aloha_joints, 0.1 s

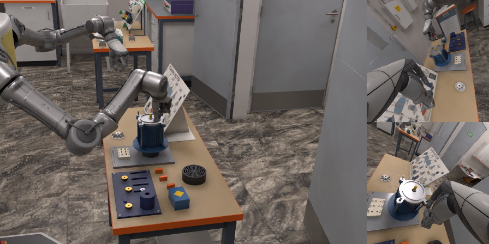R joints 44 25 -31 96 58 -79 -8, 678 -57 226, -5 5 -100, 51 86 2, 1, tips 18 38 122, 19 63 124, 7 48 70, -11 46 62. L joints 19 66 -6 123 83 -76 -11, 547 355 307, 0 0 -100, -62 78 0, 8, tips 17 -34 123, 18 -68 124, 7 -47 80, -11 -44 71. Torso joints 851. Base. Camera 413 -1609 963, 21 88 -43, 98 -22 4
[0.327, 1.145, -0.112, 2.141, 1.453, -1.321, -0.183, 0.07, 0.017, -0.034, 0.123, 0.018, -0.068, 0.124, 0.007, -0.047, 0.080, -0.011, -0.044, 0.071, 0.773, 0.436, -0.536, 1.671, 1.011, -1.374, -0.135, 0.01, 0.018, 0.038, 0.122, 0.019, 0.063, 0.124, 0.007, 0.048, 0.070, -0.011, 0.046, 0.062, 0.851, 0.000, 0.000, 0.000]

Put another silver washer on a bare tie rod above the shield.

[0.327, 1.145, -0.112, 2.141, 1.454, -1.321, -0.183, 0.07, 0.016, -0.034, 0.123, 0.018, -0.068, 0.123, 0.007, -0.047, 0.080, -0.011, -0.044, 0.071, 0.841, 0.385, -0.555, 1.584, 1.010, -1.359, -0.141, 0.00, 0.018, 0.044, 0.121, 0.020, 0.058, 0.122, 0.007, 0.048, 0.070, -0.011, 0.046, 0.062, 0.851, 0.000, 0.000, 0.000]
